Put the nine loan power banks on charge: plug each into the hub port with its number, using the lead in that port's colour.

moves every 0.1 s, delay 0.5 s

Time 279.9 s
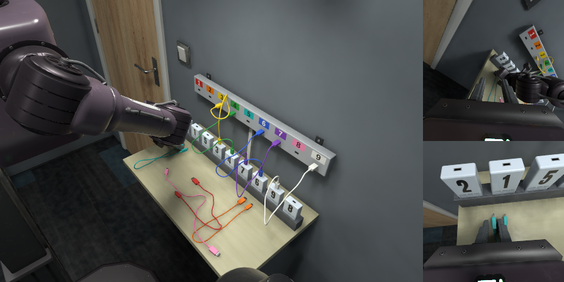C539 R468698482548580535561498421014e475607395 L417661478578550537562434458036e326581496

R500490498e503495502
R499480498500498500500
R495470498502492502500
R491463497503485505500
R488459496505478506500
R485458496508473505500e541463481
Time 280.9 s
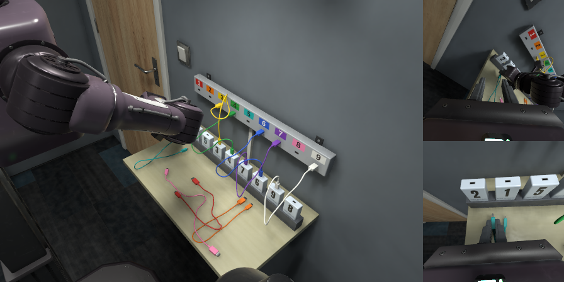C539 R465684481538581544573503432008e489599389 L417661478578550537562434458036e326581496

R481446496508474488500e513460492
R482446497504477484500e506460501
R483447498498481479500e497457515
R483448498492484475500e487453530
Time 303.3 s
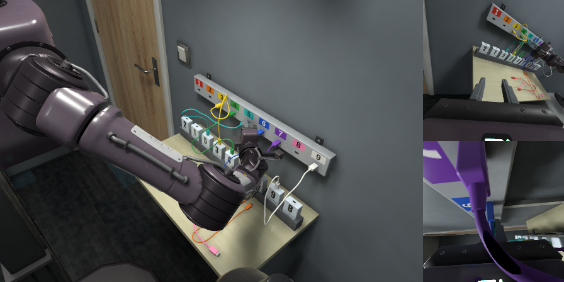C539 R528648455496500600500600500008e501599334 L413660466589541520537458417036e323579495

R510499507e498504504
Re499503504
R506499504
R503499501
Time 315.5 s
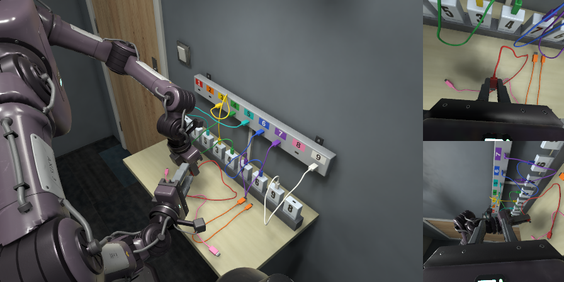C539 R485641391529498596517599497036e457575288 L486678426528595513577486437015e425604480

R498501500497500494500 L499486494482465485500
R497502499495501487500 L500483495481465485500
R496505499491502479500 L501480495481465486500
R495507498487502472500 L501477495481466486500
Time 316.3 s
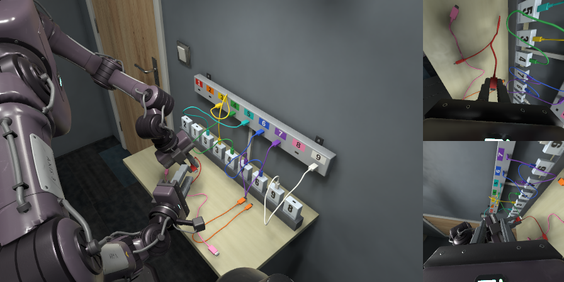C539 R484642391530500596530595491032e457575288 L486667421551584515569449552015e409618480

R494509497479499461500 L507460497478469485500
R494509497479498461500 L507458497477470485500
R493509497479497461500 L507457497476471484500
R493509497478497461500 L508456498476472483500
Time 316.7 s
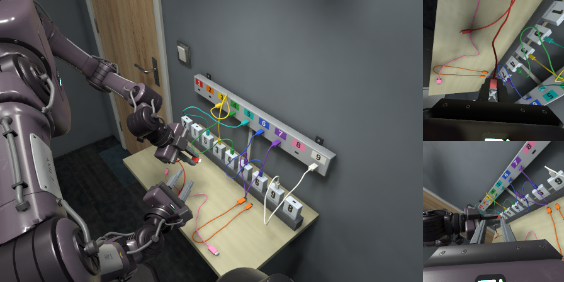C539 R482647389533507594573562470032e457575288 L488655419561577518521462590015e407619482

R494509497478496462500 L508456498476473483500
R495509498477495462500e503502502 L507457498475474483500
R495509498477494462500 L507456497474475482500
R496509499477494463500 L507456498476477483500
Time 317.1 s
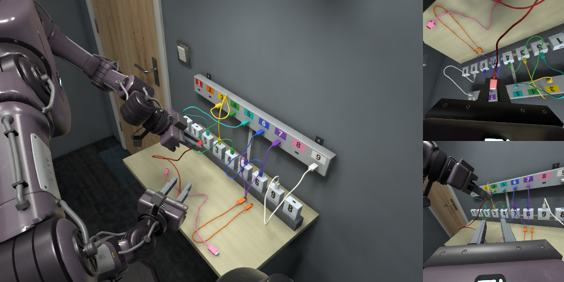C539 R480651388538514592593499462032e456575288 L492637418568570523471497596015e411616481

R495510500475494464500 L504458498483485488500
R496509501475493464500 L501462499491492493500
R496509502474492464500 L499466500496496497500e507498488
R497510503474491464500 L498468502498499499500
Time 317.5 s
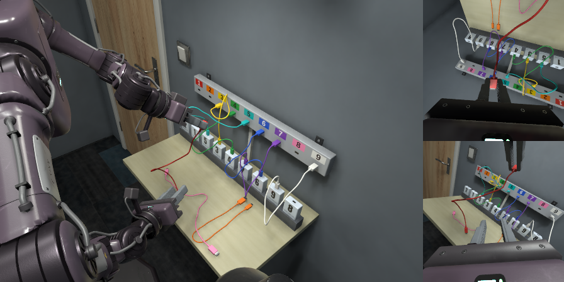C539 R478655386542521588580445475032e457575288 L495621417574562527443536574015e418611481

R498510503473490465500 L497467503499501498500
R498510503472490466500 L496464505498501497500
R497509503472490467500 L494460508496502495500
R497509503472489467500 L493458511494503494500
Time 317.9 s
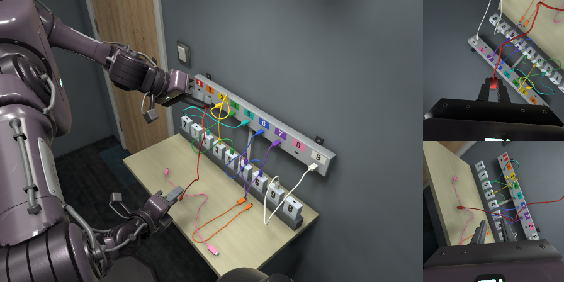C539 R477660386547529583532406514032e457579289 L498601416578555530437564545015e426604477

R497509503471488468500e504511507 L492458512493503494500
R497509503471488469500 L492461511494502494500
R499508503474488472500 L494470508496501494500
R498508502477490477500 L496479506497501496500
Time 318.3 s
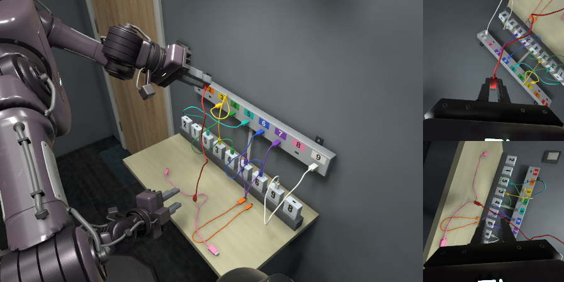C539 R477664387553536577479418553032e457583291 L497586417580554527440567543015e427604474

R498505501482492483500 L497489503498501498500
R498503501487494488500 L498496501
R499501501493497493500
hold
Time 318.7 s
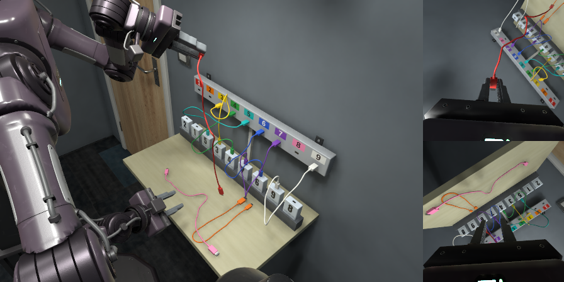C539 R476668389558541570438466571032e458588293 L494569422585549519448576539015e427604473

hold
hold
hold
hold
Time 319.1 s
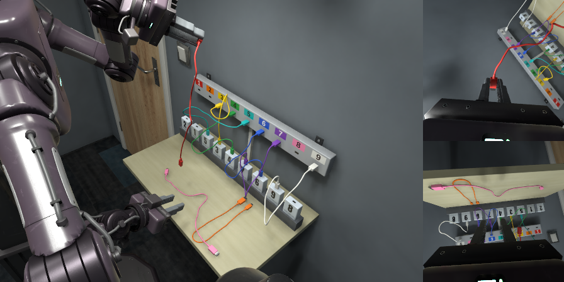C539 R476671389560544567426499568032e458591295 L494565423587547517450578538015e427604473

hold
hold
hold
hold
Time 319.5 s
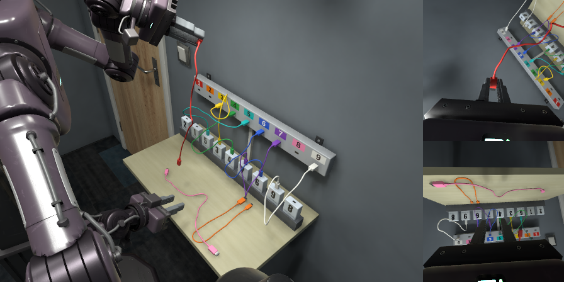C539 R476671389561544566426500568032e458591295 L494565423587547517450578538015e427604473

hold
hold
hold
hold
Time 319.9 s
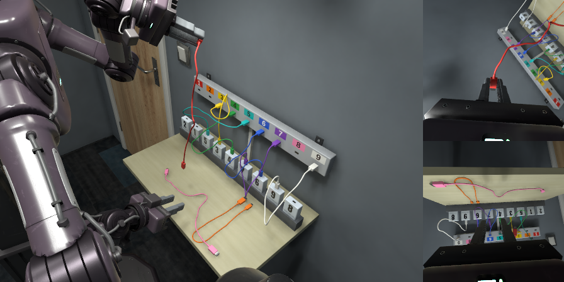C539 R476671389561544566426500568032e458591295 L494565423587547517450578538015e427604473

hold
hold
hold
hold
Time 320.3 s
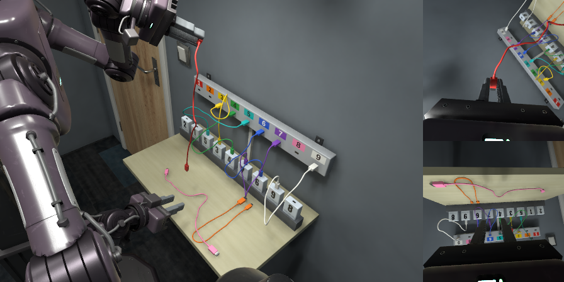C539 R476671389561544566426500568032e458591295 L494565423587547517450578538015e427604473

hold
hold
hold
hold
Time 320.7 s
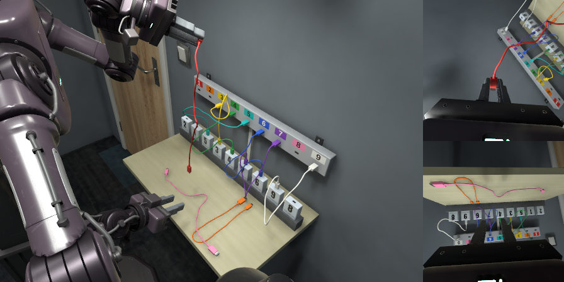C539 R476671389561544566426500568032e458591295 L494565423587547517450578538015e427604473

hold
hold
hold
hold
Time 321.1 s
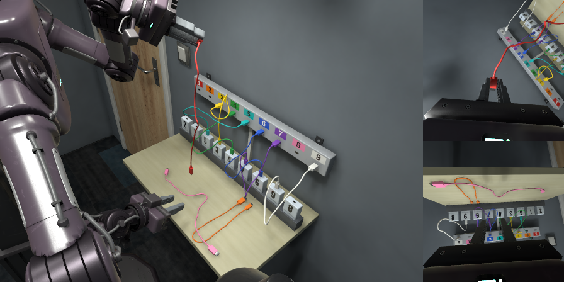C539 R476671389561544566426500568032e458591295 L494565423587547517450578538015e427604473

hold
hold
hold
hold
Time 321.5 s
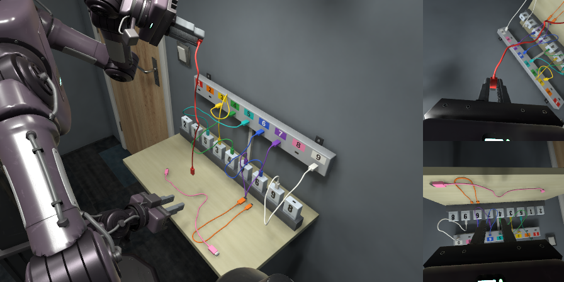C539 R476671389561544566426500568032e458591295 L494565423587547517450578538015e427604473

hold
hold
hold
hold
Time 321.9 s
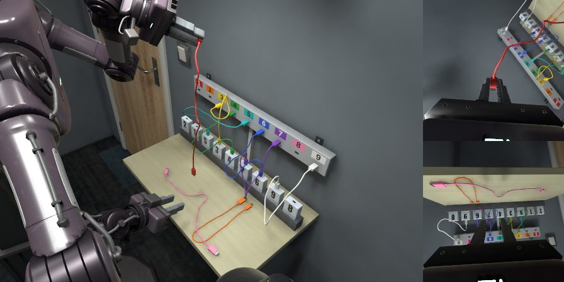C539 R476671389561544566426500568032e458591295 L494565423587547517450578538015e427604473

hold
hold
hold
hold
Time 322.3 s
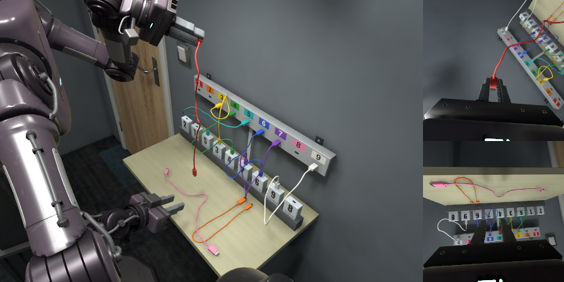C539 R476671389561544566426500568032e458591295 L494565423587547517450578538015e427604473

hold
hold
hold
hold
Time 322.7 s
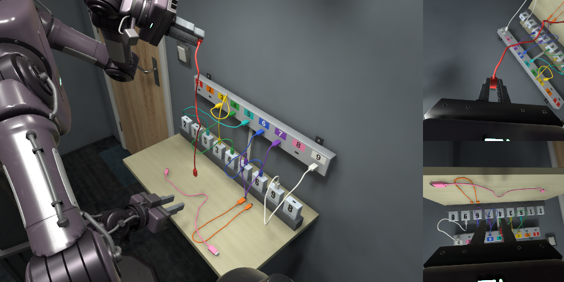C539 R476671389561544566426500568032e458591295 L494565423587547517450578538015e427604473

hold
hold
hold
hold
